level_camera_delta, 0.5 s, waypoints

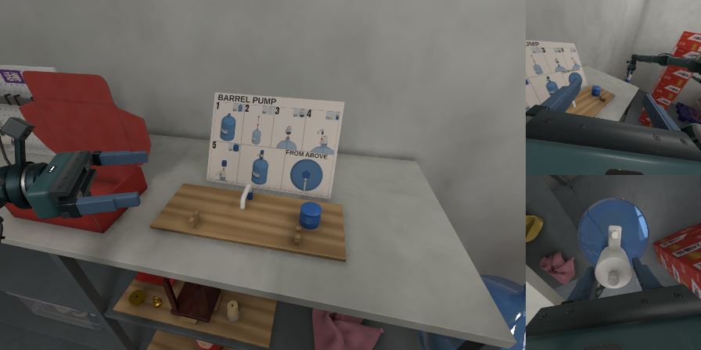R 668 497 328, 0 100 0, 90 0 -44, 66. L -206 231 330, 96 7 27, 26 1 -96, 110. Base. Camera 1353, 0 57 82, 100 0 0

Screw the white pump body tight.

R501500500501380500500 L500500500 B500500500
